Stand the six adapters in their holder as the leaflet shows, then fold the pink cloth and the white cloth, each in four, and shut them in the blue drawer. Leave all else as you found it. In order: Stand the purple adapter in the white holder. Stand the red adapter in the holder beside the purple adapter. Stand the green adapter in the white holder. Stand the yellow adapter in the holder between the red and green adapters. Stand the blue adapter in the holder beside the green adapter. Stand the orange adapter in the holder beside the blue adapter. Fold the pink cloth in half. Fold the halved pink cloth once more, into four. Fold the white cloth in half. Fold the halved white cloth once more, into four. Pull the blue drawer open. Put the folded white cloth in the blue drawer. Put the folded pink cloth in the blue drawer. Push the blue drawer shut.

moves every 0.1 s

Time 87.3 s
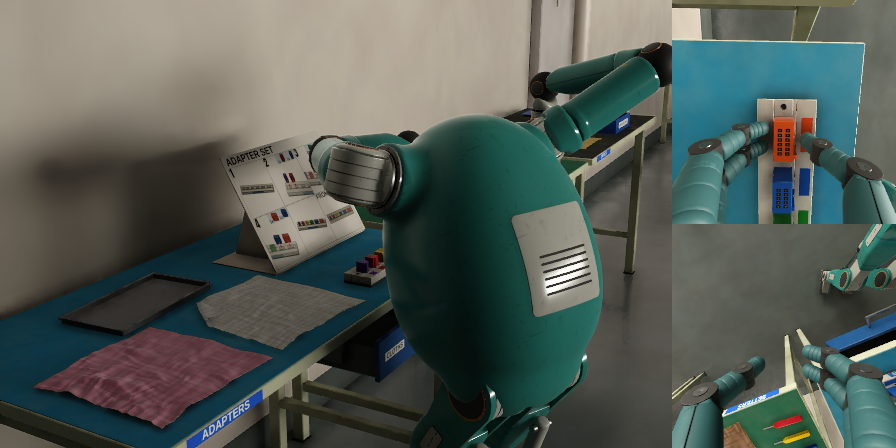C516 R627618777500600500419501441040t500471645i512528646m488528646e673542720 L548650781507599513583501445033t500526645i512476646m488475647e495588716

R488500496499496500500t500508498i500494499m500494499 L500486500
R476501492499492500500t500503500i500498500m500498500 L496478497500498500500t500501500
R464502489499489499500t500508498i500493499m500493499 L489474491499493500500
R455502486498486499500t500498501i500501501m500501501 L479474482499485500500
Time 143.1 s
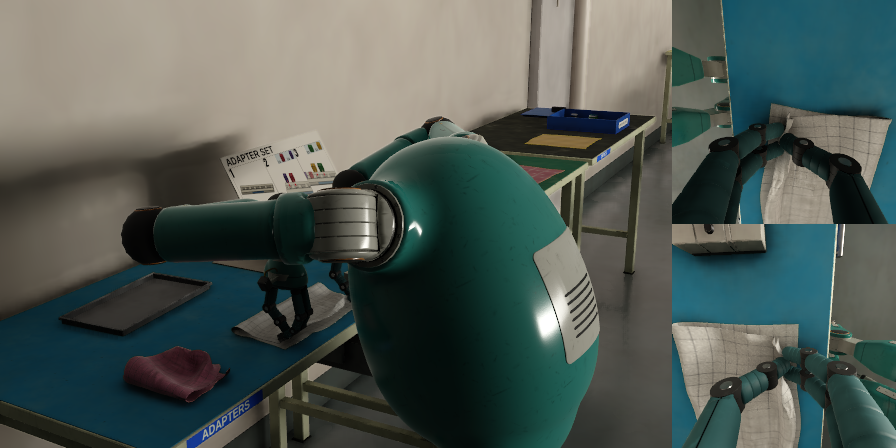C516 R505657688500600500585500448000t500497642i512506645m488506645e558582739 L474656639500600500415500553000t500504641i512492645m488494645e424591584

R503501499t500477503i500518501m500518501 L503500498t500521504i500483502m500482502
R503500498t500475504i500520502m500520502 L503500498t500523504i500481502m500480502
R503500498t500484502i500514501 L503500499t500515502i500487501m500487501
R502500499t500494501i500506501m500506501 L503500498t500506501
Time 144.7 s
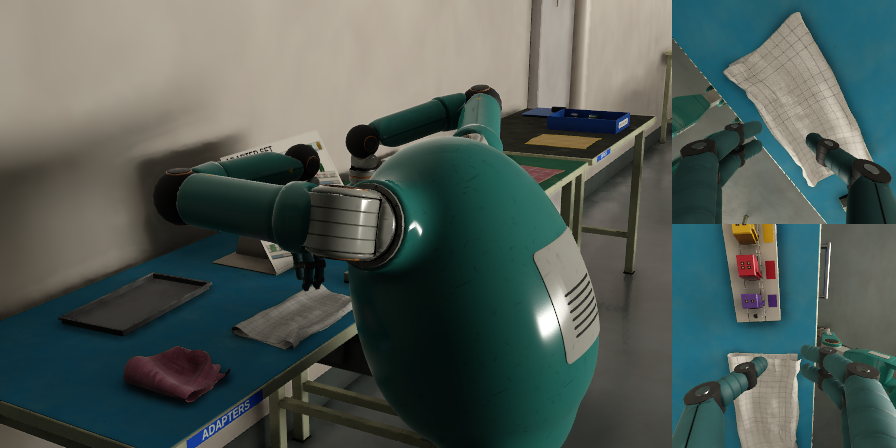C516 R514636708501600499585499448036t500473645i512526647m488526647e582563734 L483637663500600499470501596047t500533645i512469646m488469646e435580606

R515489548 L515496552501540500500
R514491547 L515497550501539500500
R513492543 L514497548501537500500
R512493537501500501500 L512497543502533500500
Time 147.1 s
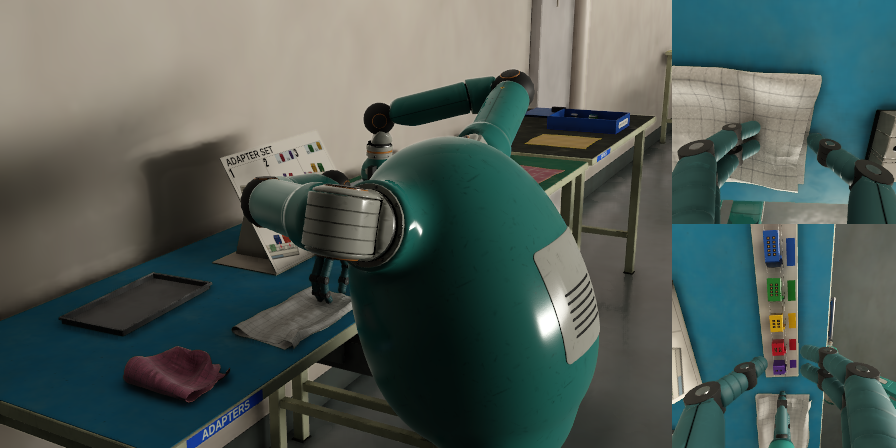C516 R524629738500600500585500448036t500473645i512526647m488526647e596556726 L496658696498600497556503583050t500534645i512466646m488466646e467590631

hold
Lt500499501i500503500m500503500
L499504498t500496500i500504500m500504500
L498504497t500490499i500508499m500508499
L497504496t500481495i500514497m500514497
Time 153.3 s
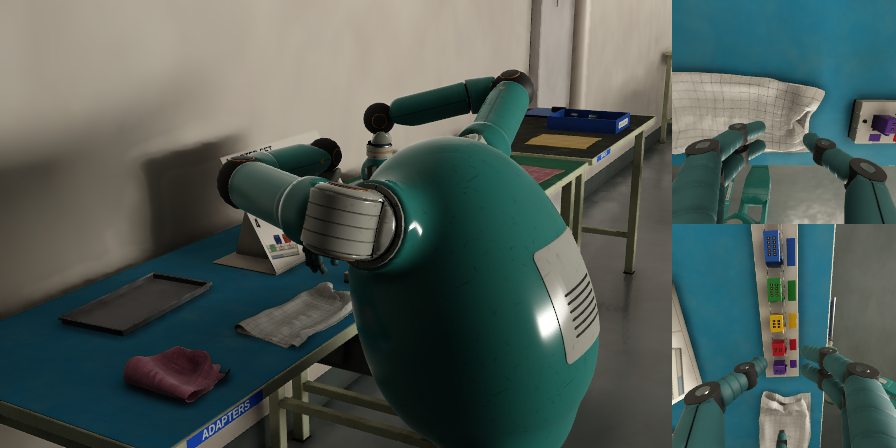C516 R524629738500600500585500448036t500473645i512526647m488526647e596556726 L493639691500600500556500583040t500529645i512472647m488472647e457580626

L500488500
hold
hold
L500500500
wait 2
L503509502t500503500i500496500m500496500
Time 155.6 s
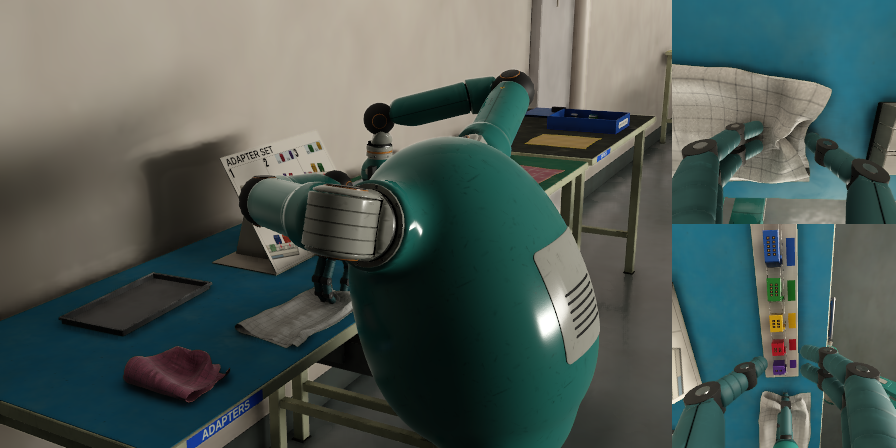C516 R524629738500600500585500448036t500473645i512526647m488526647e596556726 L498658695498600497557503582044t500531645i512470646m488470647e466590630

L497504496t500481495i500514497m500514497
L497504496t500476492i500518495m500518495
L497503496t500480493i500516496m500516496
L498502497t500486496i500513497m500513497
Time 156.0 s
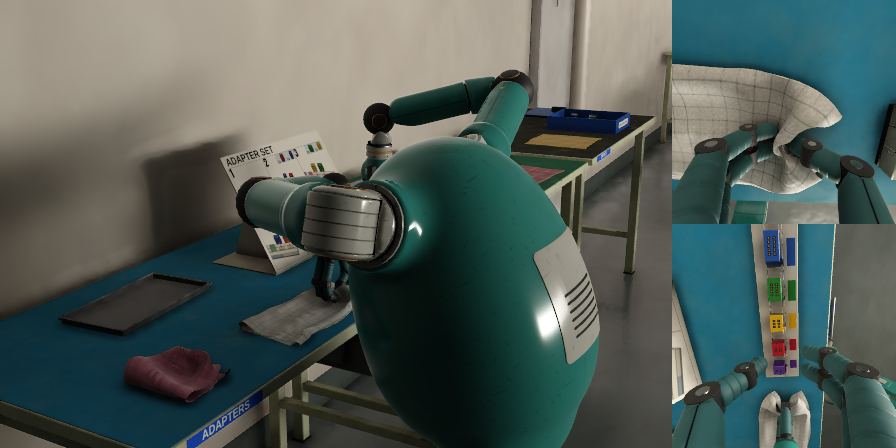C516 R524629738500600500585500448036t500473645i512526647m488526647e596556726 L496659694497600497557504582003t500508638i512487642m488487642e465590630

L498500497t500493499i500508499m500508499
L498501497t500495500i500507499
L498501497m500506499
L498502497t500493498i500508498m500508498
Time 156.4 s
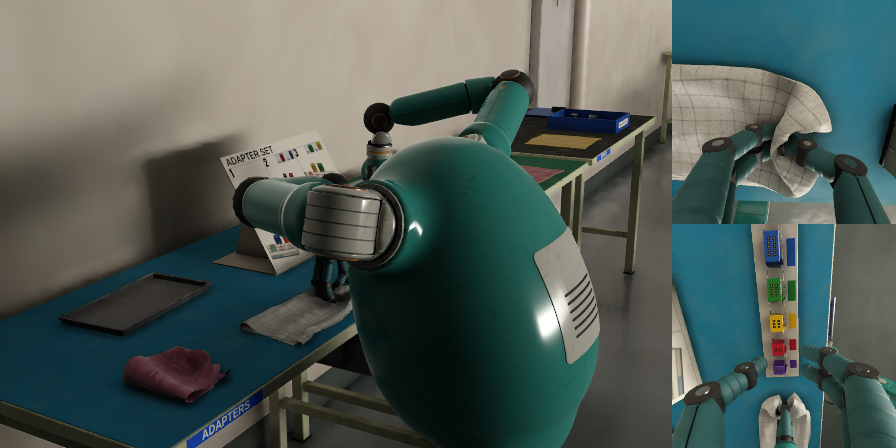C516 R524629738500600500585500448036t500473645i512526647m488526647e596556726 L496659693497600496557504582000t500506640i512490643m488490643e463590629

L498502497t500491496i500509497m500510497
L497502496t500489496i500510497m500510497
L497503496t500488495i500511496m500511496
L497503497t500487494i500512495m500512495
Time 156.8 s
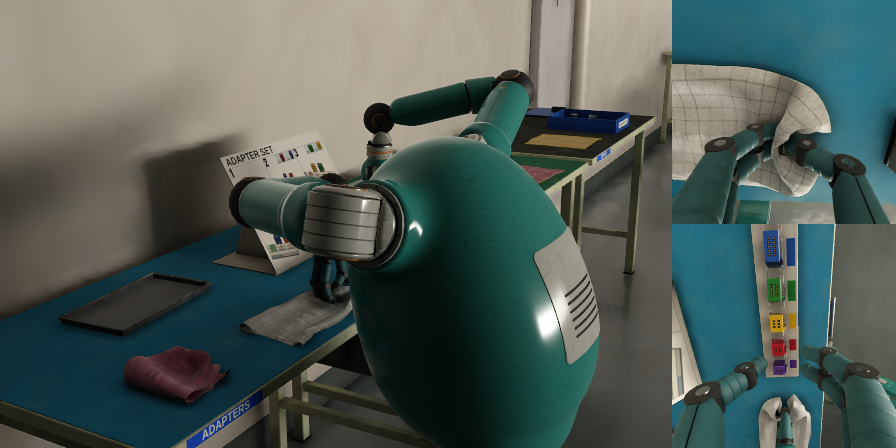C516 R524629738500600500585500448036t500473645i512526647m488526647e596556726 L495659691497600497558504582000t500506641i512491644m488491644e462590628

L497504497t500487494m500513495
L498504496
L498504497
Li500513495
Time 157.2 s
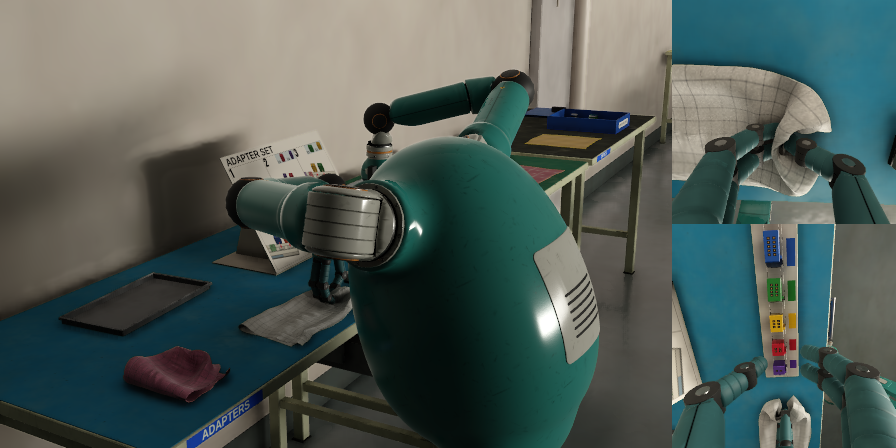C516 R524629738500600500585500448036t500473645i512526647m488526647e596556726 L494659690497600497557504582000t500506641i512491644m488491644e460590627

L499503499t500486494
L499501499
L499494499t500486493
L499486499t500485493i500514494m500514494
L498478498m500515493
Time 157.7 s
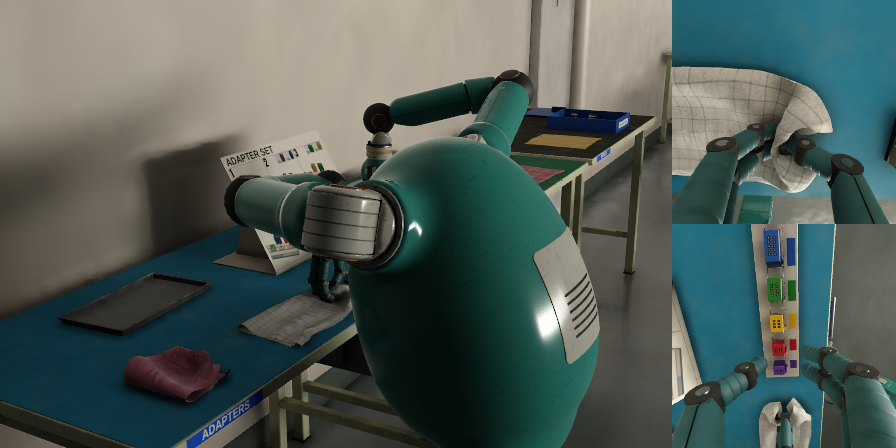C516 R524629738500600500585500448036t500473645i512526647m488526647e596556726 L494656690497600496557505582000t500506642i512491645m488490645e460588627

L497474496t500485492
L496476495i500515493m500516493
L496482494t500485492
L498491497
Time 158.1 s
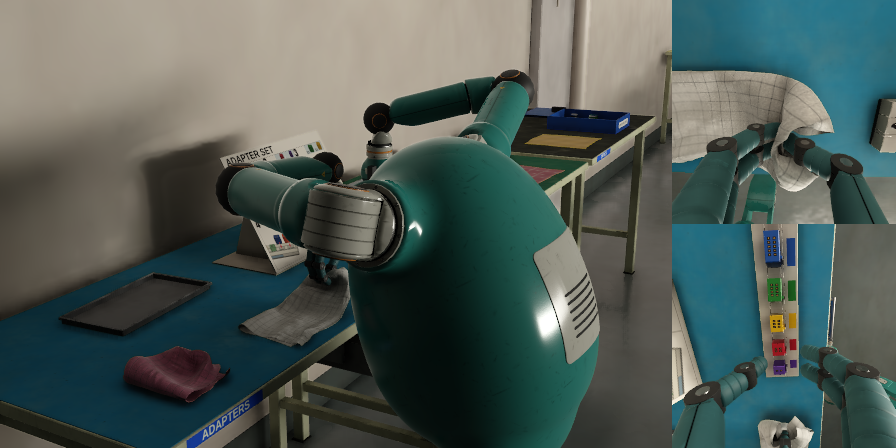C516 R524629738500600500585500448036t500473645i512526647m488526647e596556726 L492646688497600496557504582000t500506642i512491645m488490645e456583626

hold
L500500500
hold
L500498500
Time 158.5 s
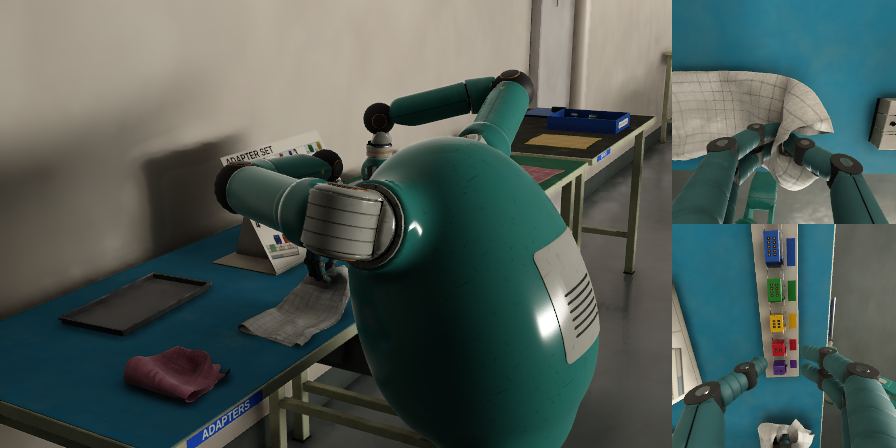C516 R524629738500600500585500448036t500473645i512526647m488526647e596556726 L492645688497600496557505582000t500506642i512491645m488490645e456582625

L499491500501500499500
L498481501502499498500
L498467501504498497500
L497454501505498497500
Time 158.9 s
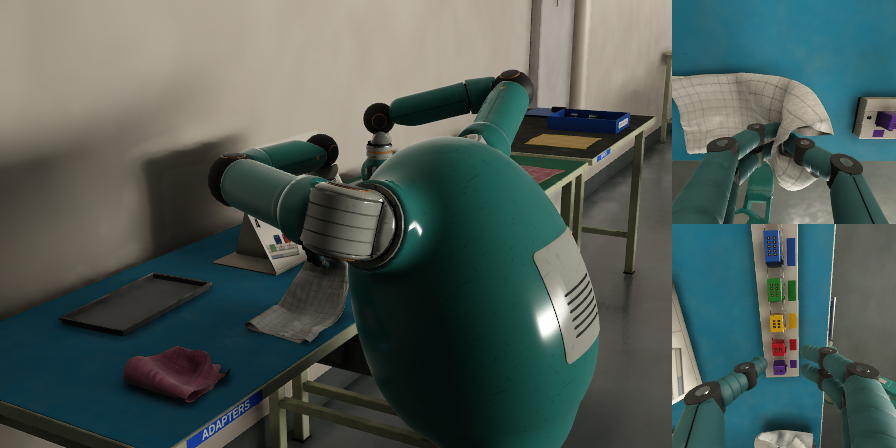C516 R524629738500600500585500448036t500473645i512526647m488526647e596556726 L491635688500600501556499583000t500506642i512491645m488490645e454578624

L496446502506497496500
L495442502506497496500
L493441503505498496500
L490442505505498496500
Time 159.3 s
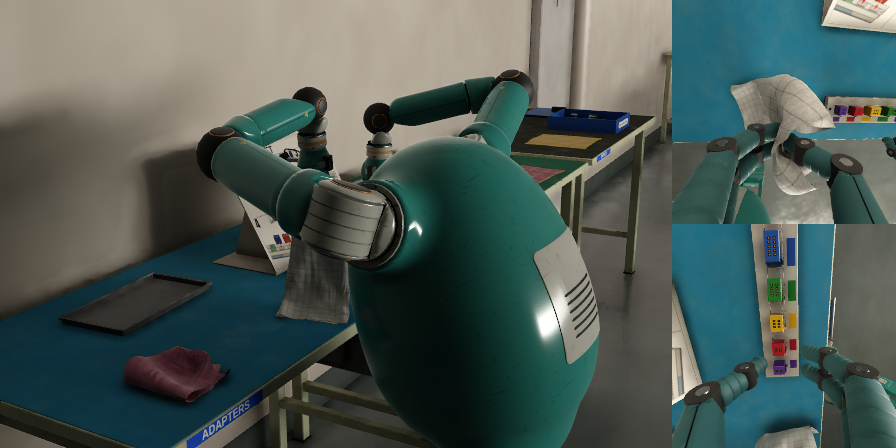C516 R524629738500600500585500448036t500473645i512526647m488526647e596556726 L489609689506599509553489584000t500506642i512491645m488490645e450566620

L487443506504499497500
L485448504503500498500
L482472492e491491489
L479500478500500501500
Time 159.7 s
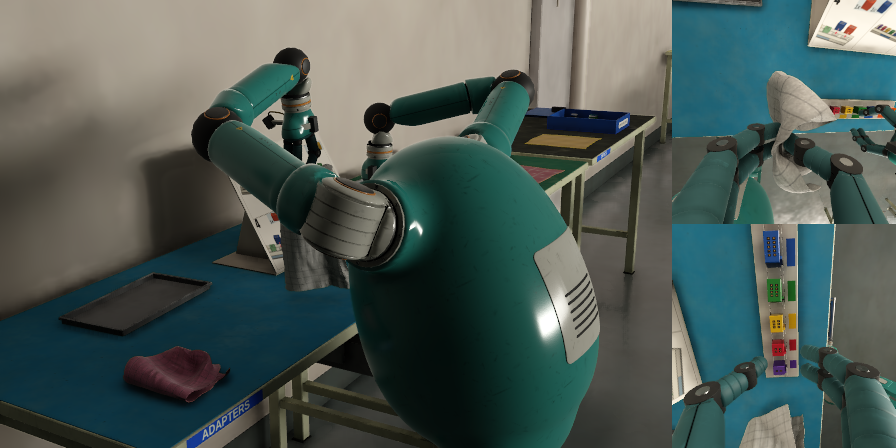C516 R524629738500600500585500448036t500473645i512526647m488526647e596556726 L482593688508599513552484584000t500506642i512491645m488490645e449557617

L477518470498500501500
L478526467497500501500
L480530467497500502500
L481530468497500502500
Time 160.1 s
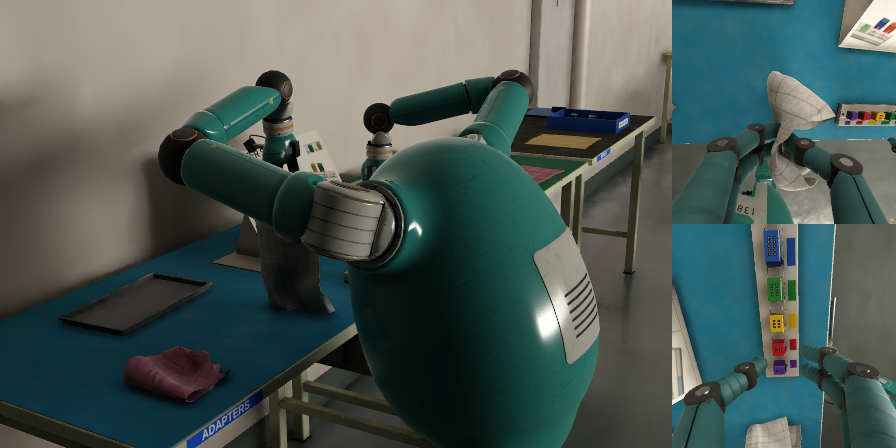C516 R524629738500600500585500448036t500473645i512526647m488526647e596556726 L473604674506599510552488584000t500506642i512491645m488490645e437564606

L480530467497500501500
L480531467497500501500
L480530468497500502500
L481530468497500502500
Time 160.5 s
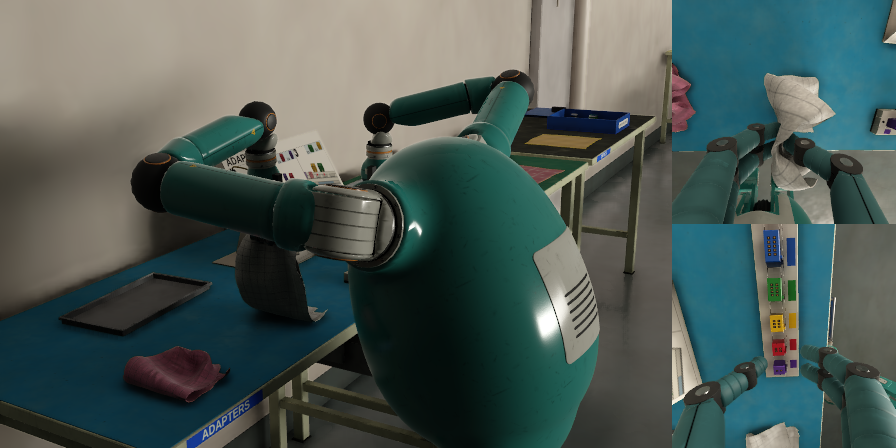C516 R524629738500600500585500448036t500473645i512526647m488526647e596556726 L464617660503600506552493585000t500506642i512491645m488490645e428572593

L481530468497500502500
L480530468497500501500
L481529469497500501500
L482528470497500502500
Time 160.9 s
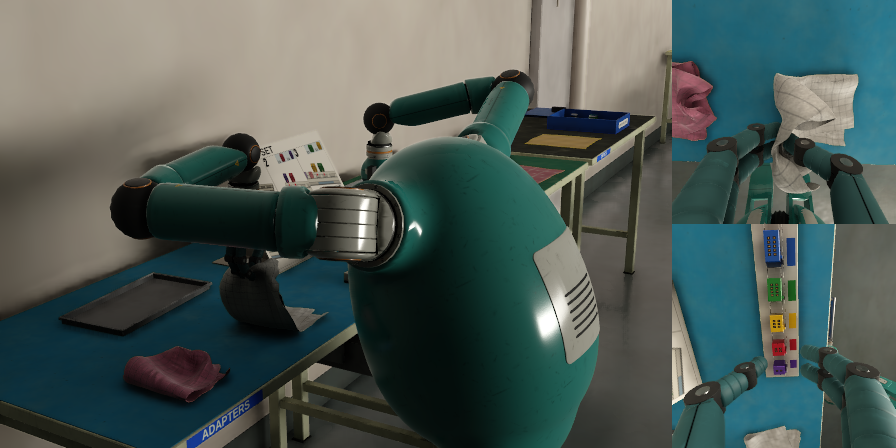C516 R524629738500600500585500448036t500473645i512526647m488526647e596556726 L456630646501600502552497585000t500506642i512491645m488490645e422579579

L486521477
L491514484498500501500
L495507493
hold
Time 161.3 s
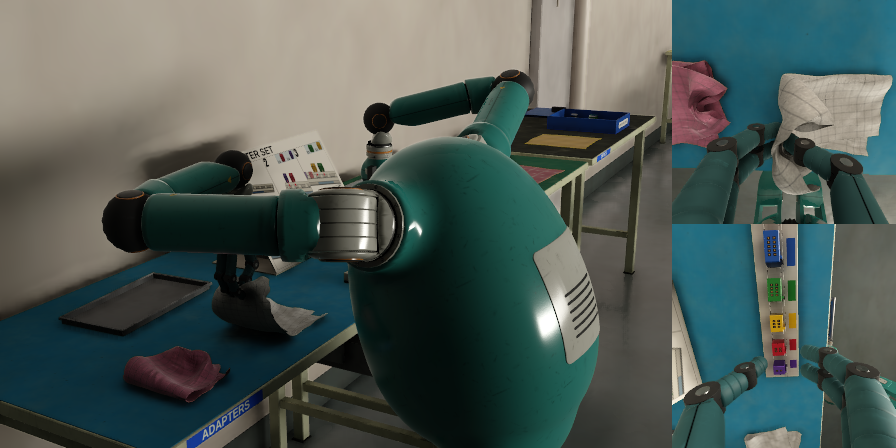C516 R524629738500600500585500448036t500473645i512526647m488526647e596556726 L452635640500600500552500585000t500506642i512491645m488490645e420582572

L500500500
hold
hold
hold
L505502508
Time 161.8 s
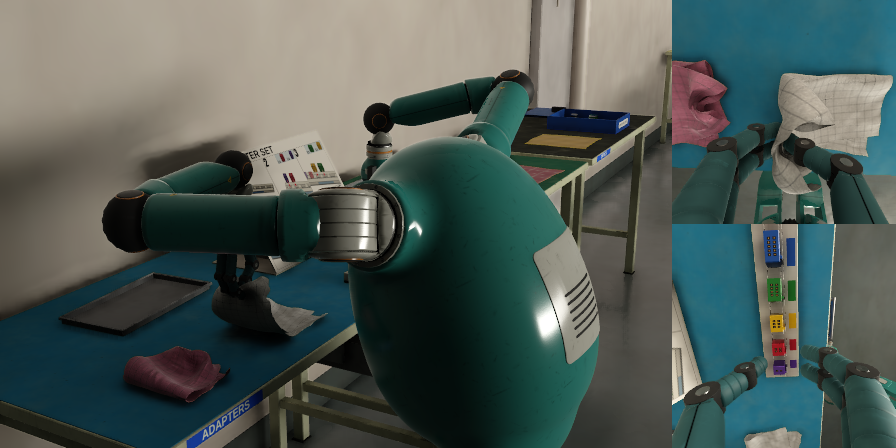C516 R524629738500600500585500448036t500473645i512526647m488526647e596556726 L452635640500600500552500585000t500506642i512491645m488490645e420582572

L510505517
L516508526
L520511533
L522513535
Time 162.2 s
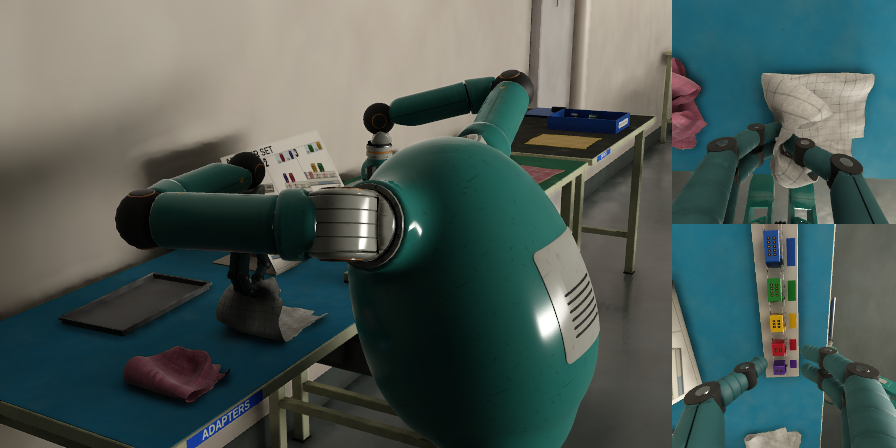C516 R524629738500600500585500448036t500473645i512526647m488526647e596556726 L458639650500600500552500585000t500506642i512491645m488490645e424585584

L522515536
L522517535
L521519533
L516519526
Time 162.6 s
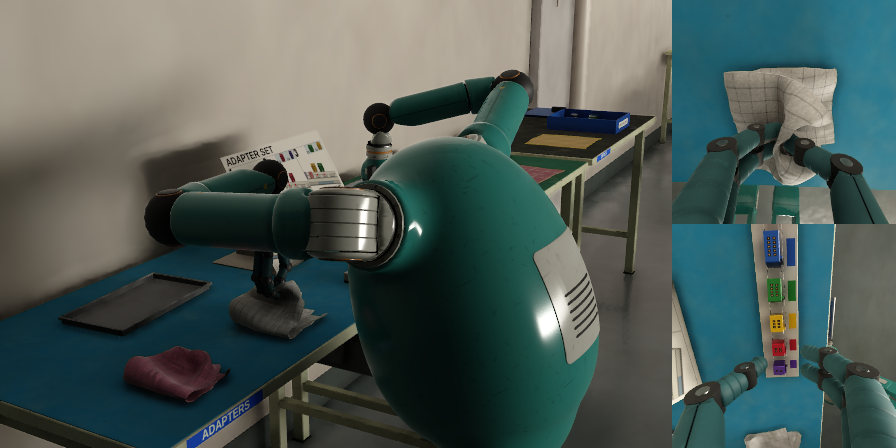C516 R524629738500600500585500448036t500473645i512526647m488526647e596556726 L468646665500600500552500585000t500506642i512491645m488490645e432589600

L511520517
L504518507
L500516500
L500509500t500493496i500507496m500509496
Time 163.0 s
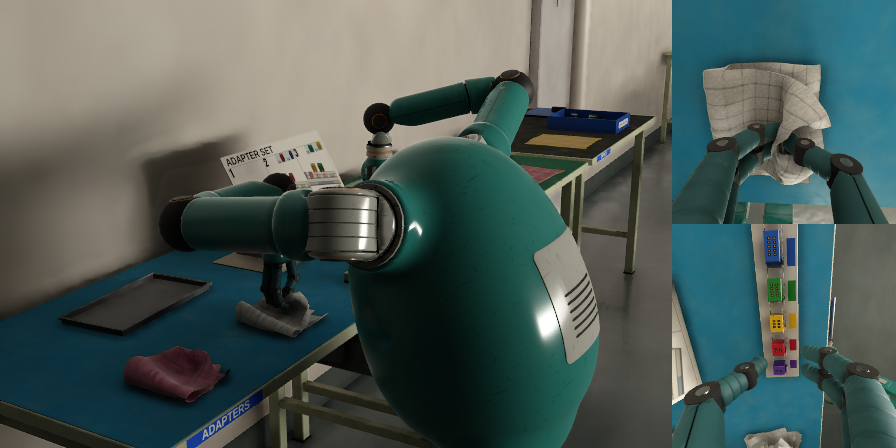C516 R524629738500600500585500448036t500473645i512526647m488526647e596556726 L470654670500600500552500585000t500506642i512491645m488490645e435593604

L501503501t500508501i500494500m500495499
L502500502t500519503i500485501m500486501
L502500503t500521504i500483502m500484502
L502500503i500488502m500488502
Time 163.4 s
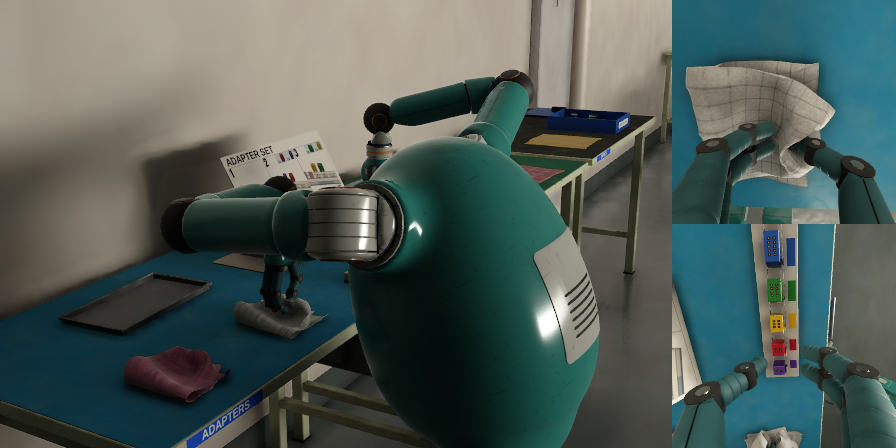C516 R524629738500600500585500448036t500473645i512526647m488526647e596556726 L471655671500600500552500585024t500521645i512480646m488479646e436593605

L501500502t500506501m500495501
L501500502t500501500
R499500499t500504500i500496499m500496499 L501498503
R494501494500499500500t500505499i500495499m500495499 L501492502
